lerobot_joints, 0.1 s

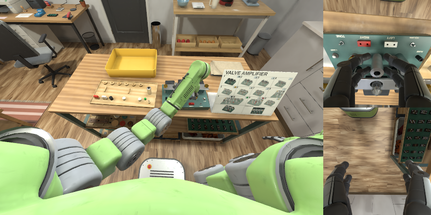R joints 71 -13 73 56 112 157 39, 217 -594 868, 0 0 -100, 100 3 0, 126, tips 18 -74 147, 18 74 147, -18 74 147, -18 -74 147. L joints -39 40 16 59 120 138 76, 556 -155 888, 16 2 -99, -4 100 1, 28, tips 19 22 147, 18 -22 147, -18 -22 146, -18 23 146. Torso joints 647. Base. Camera 101 0 1478, 52 2 -86, 4 -100 0
{"right_j1.pos": 71.0, "right_j2.pos": -12.7, "right_j3.pos": 73.4, "right_j4.pos": 55.6, "right_j5.pos": 112.0, "right_j6.pos": 157.2, "right_j7.pos": 39.2, "right_grip.pos": 100, "right_thumb_x.pos": 18.4, "right_thumb_y.pos": -73.9, "right_thumb_z.pos": 146.7, "right_index_x.pos": 18.4, "right_index_y.pos": 73.7, "right_index_z.pos": 146.7, "right_middle_x.pos": -18.4, "right_middle_y.pos": 73.7, "right_middle_z.pos": 146.7, "right_ring_x.pos": -18.4, "right_ring_y.pos": -73.7, "right_ring_z.pos": 146.7, "left_j1.pos": -39.2, "left_j2.pos": 40.1, "left_j3.pos": 16.1, "left_j4.pos": 59.1, "left_j5.pos": 120.2, "left_j6.pos": 138.5, "left_j7.pos": 76.3, "left_grip.pos": 22, "left_thumb_x.pos": 18.6, "left_thumb_y.pos": 21.6, "left_thumb_z.pos": 146.9, "left_index_x.pos": 18.4, "left_index_y.pos": -22.0, "left_index_z.pos": 146.9, "left_middle_x.pos": -18.4, "left_middle_y.pos": -22.0, "left_middle_z.pos": 146.1, "left_ring_x.pos": -18.4, "left_ring_y.pos": 22.8, "left_ring_z.pos": 146.2, "t1.pos": 646.6, "forward.pos": 0.0, "left.pos": 0.0, "turn_left.pos": 0.0}

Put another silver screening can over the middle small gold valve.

{"right_j1.pos": 71.0, "right_j2.pos": -12.7, "right_j3.pos": 73.5, "right_j4.pos": 55.6, "right_j5.pos": 112.0, "right_j6.pos": 157.2, "right_j7.pos": 39.2, "right_grip.pos": 100, "right_thumb_x.pos": 18.4, "right_thumb_y.pos": -73.8, "right_thumb_z.pos": 146.7, "right_index_x.pos": 18.4, "right_index_y.pos": 73.6, "right_index_z.pos": 146.7, "right_middle_x.pos": -18.4, "right_middle_y.pos": 73.6, "right_middle_z.pos": 146.7, "right_ring_x.pos": -18.4, "right_ring_y.pos": -73.6, "right_ring_z.pos": 146.7, "left_j1.pos": -39.2, "left_j2.pos": 39.9, "left_j3.pos": 16.1, "left_j4.pos": 59.3, "left_j5.pos": 120.3, "left_j6.pos": 138.4, "left_j7.pos": 76.3, "left_grip.pos": 22, "left_thumb_x.pos": 18.6, "left_thumb_y.pos": 21.7, "left_thumb_z.pos": 146.9, "left_index_x.pos": 18.4, "left_index_y.pos": -22.3, "left_index_z.pos": 147.0, "left_middle_x.pos": -18.4, "left_middle_y.pos": -14.6, "left_middle_z.pos": 143.8, "left_ring_x.pos": -18.4, "left_ring_y.pos": 13.8, "left_ring_z.pos": 144.2, "t1.pos": 646.6, "forward.pos": 0.0, "left.pos": 0.0, "turn_left.pos": 0.0}
